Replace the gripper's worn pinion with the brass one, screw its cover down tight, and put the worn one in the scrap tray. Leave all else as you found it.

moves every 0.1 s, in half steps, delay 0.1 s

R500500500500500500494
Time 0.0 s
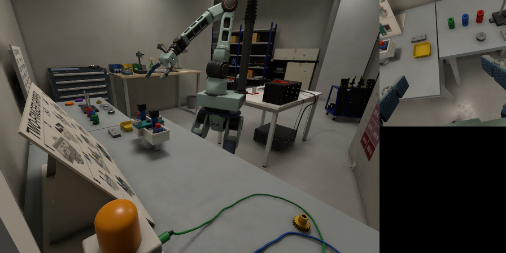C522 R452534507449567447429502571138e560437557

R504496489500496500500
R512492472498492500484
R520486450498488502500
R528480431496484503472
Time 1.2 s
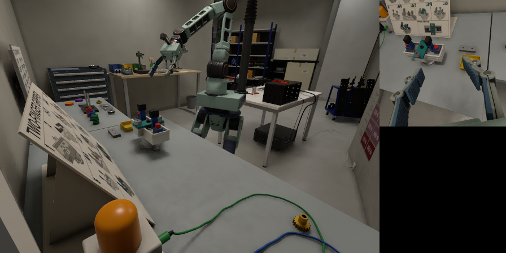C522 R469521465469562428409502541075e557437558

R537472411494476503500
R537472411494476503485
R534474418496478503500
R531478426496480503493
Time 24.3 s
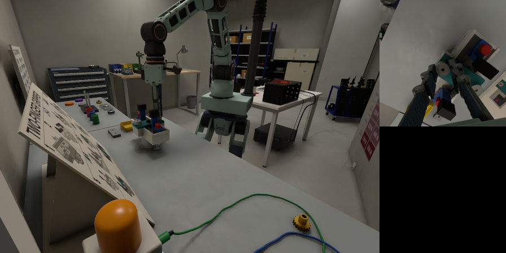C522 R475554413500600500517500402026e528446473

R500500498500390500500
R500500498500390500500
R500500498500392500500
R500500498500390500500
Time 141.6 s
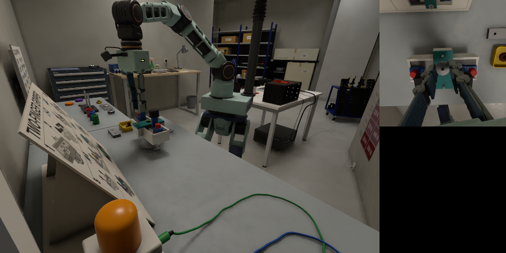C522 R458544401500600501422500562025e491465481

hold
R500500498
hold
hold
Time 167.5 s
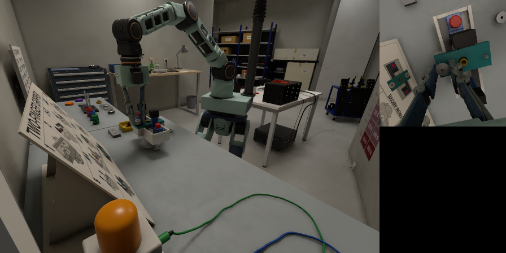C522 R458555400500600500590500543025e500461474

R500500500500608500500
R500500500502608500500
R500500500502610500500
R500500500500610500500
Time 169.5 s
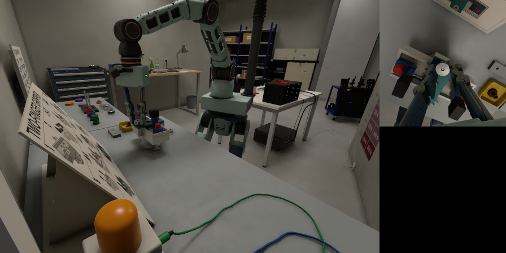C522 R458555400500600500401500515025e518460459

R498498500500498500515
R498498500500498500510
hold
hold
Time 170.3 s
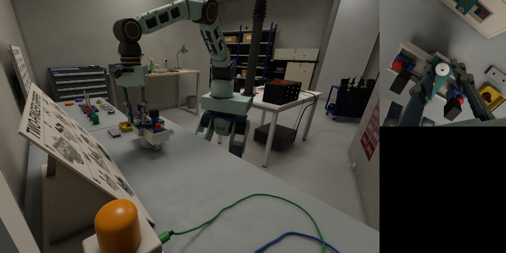C522 R457555400500600500401500485035e516460460

R500500500500392500500
R500502500500390500500
R500502500500390500500
R500500502500392500500
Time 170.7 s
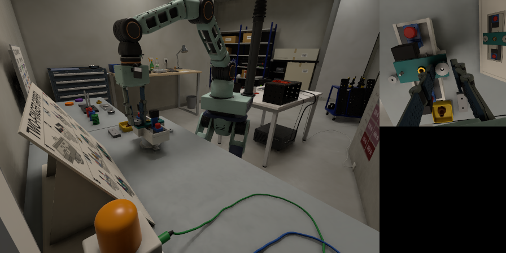C522 R457555400500600500444500417035e513459464

R500498500500390500500
R500498500500392500500e475502518
R500500500500392500500
R500500500500392500500
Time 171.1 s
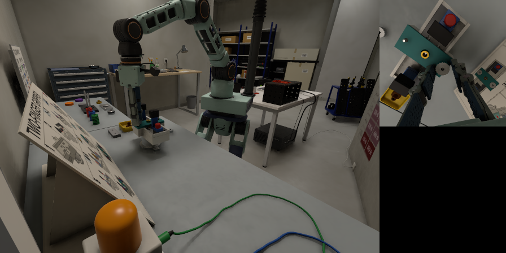C522 R457554400500600500523500403035e508459468

R502500500502390500500
R500500500502390500500
R500502500500390498500
R500502500500392498500
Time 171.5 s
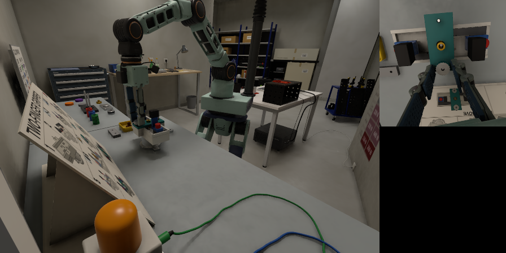C522 R457554400500600500587501451035e504460471

R500500500500390500500
R500498500500392500500
R500500500500390500500
R500500500500390500500
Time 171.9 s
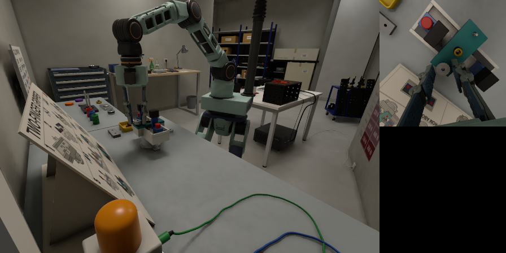C522 R457554400500600500595500531035e500462474

R500500500500392500500e474512516
R500500500500388500500
R500500500500390500500
R502500500500390498500
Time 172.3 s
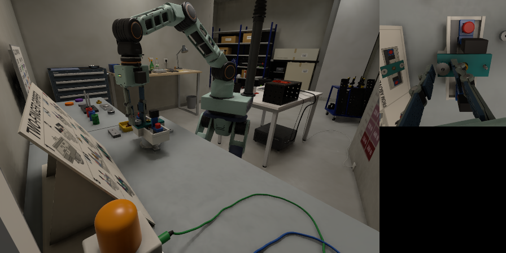C522 R457554400500600500542500591035e495464477

R500500500500390500500
R500500500500390500500
R502502500500392500500
R500500500500390500500
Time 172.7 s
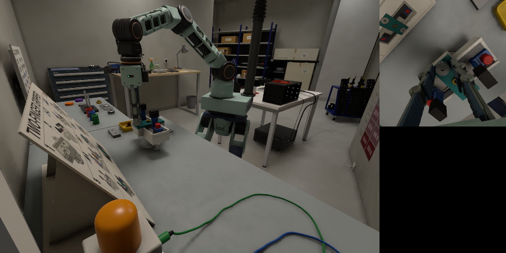C522 R458554400500600500461500592035e491467480

R500500500500408500500
R498500500500450500500
R500500500
hold
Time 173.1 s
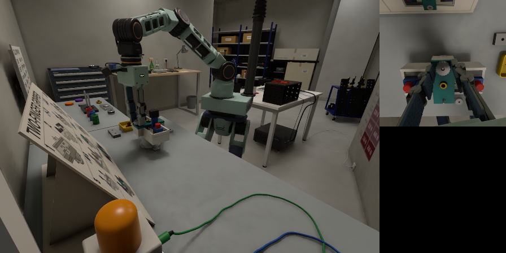C522 R457554400500600500420500559035e489468481

R500500500500500500465
R500500500
hold
hold
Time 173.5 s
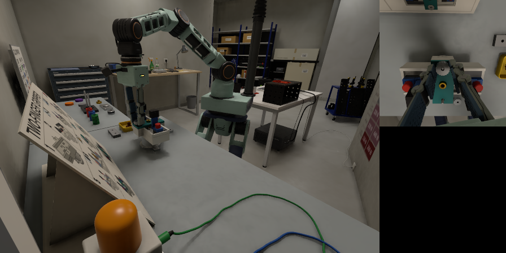C522 R457554400500600500419500559027e489468481

hold
hold
hold
hold
R500500500500542500500e502498498
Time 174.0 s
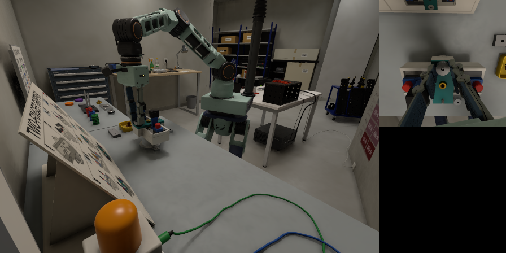C522 R457554400500600500419500559026e489468481

R500500500500584500500
R500500500500600500500
R500500500500600500500
R500500500500598500500
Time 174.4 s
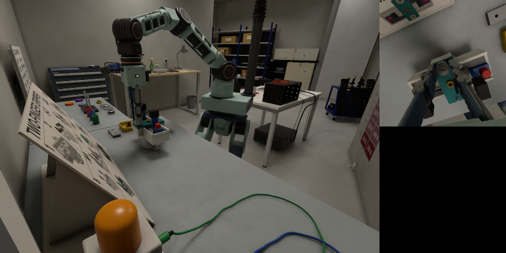C522 R457554400500600500458500591026e491467480

R500500500500598500500
R500500500500598500500
R500500500500594500500
R500500500500572500500
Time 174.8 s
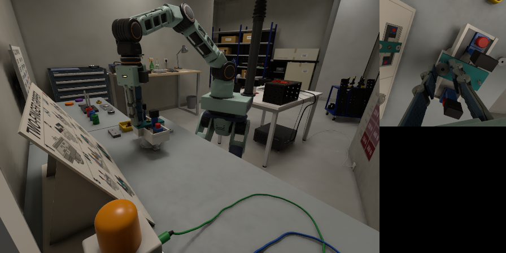C522 R457554400500600500539500592026e496463476

R500500500500548500500
R500500500500538502500
R500500500500536502500
R500500500500536500500
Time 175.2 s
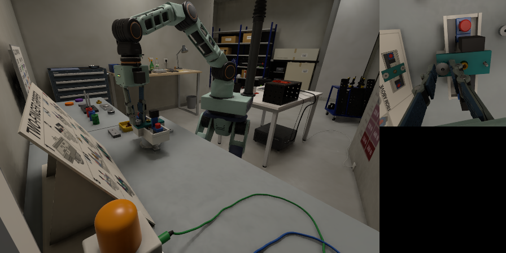C522 R457554400500600500571500571026e498462475

R500500500500536500500
R500500500500536500500e502500500
R500500500500538500500
R500500500500538500500
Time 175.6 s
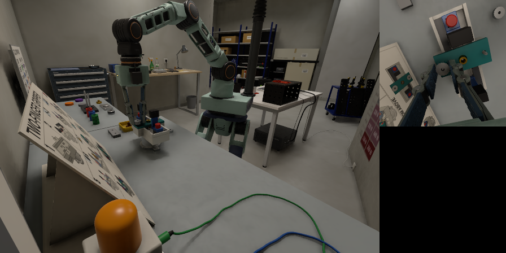C522 R457554400500600500587500549026e499462474

R500500500500536500500
R500500500500536500500
R500500500500536500500
R500500500500538500500
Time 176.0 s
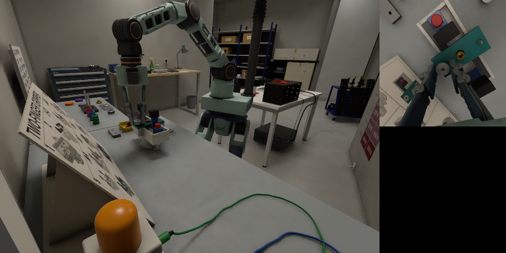C522 R458554400500600500597500523026e501461473

R500500500500536500500
R500500500500526500500
R500500500500518500500
R500500500500514500500
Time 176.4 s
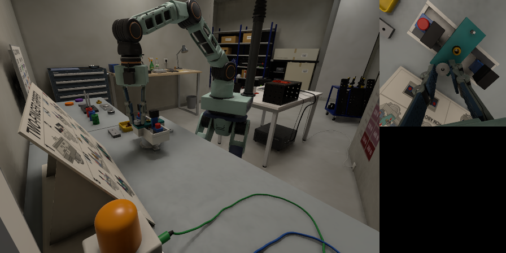C522 R458554400500600500600500501025e502461472

R500500500500512500500
R500500500500510500500
R500500500500512500500
R500500500500524500500
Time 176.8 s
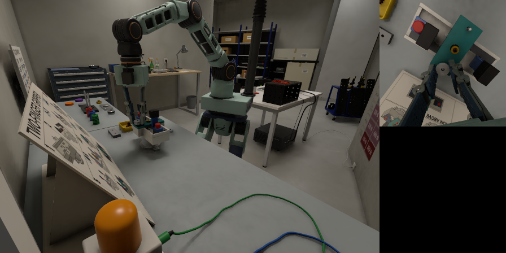C522 R458554400500600500600500492025e502461472

R500500500500532500500
R500500500500528500500
R500500500500520500500
R500500500500516500500
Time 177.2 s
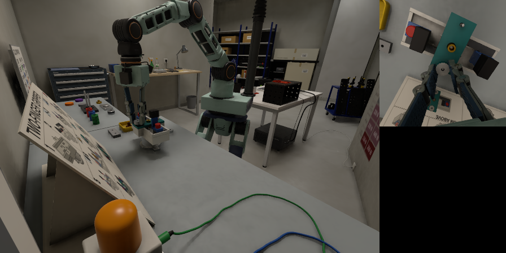C522 R458554400500600500596500474025e503461471

R500500500500498500500
hold
R500500500500496500500
hold
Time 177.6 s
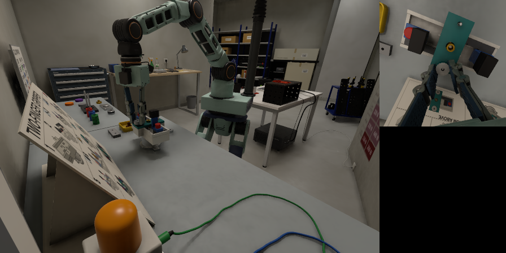C522 R458554400500600500596500472025e504461471

hold
R500500500500498500514
R500500500500498500511
hold
hold
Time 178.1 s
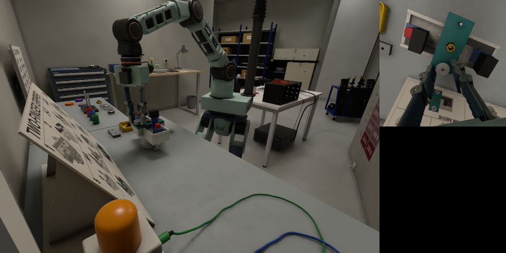C522 R458554400500600500596500473036e504461471

R500498500
R500482500
R500460500500500500504
R507440507500492500500
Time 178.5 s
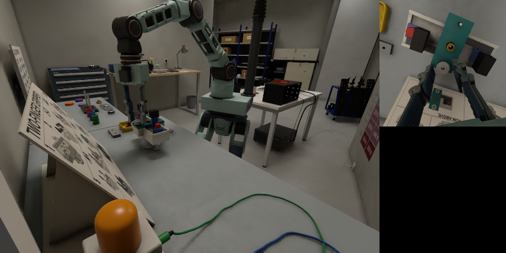C522 R458550400500600500596500473037e504460472

R519430515500482500500
R542446534500472500500
R563476555500466500500
R570492572500464500500
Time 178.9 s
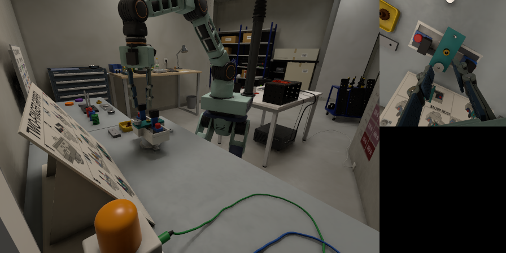C522 R464540405500600499599500489040e509453477

R563498581502462500500
R555502589502460498500
R545506590502462498500
R536526585502462498500
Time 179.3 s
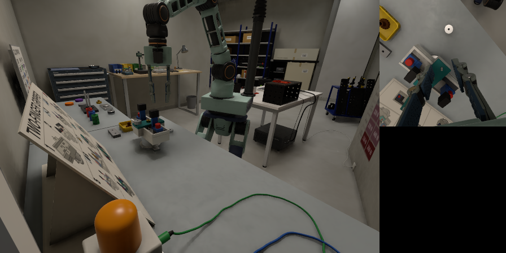C522 R478540426499600499598501521040e524439495

R532552572502462498500
R520578548502468500500
R510592527502474500500
R504594512502484500500
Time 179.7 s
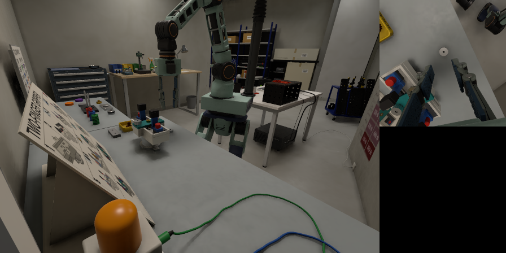C522 R483555437500600500590500544040e526438498

R500586502500494500500
R500566500
R500548500
R500526500
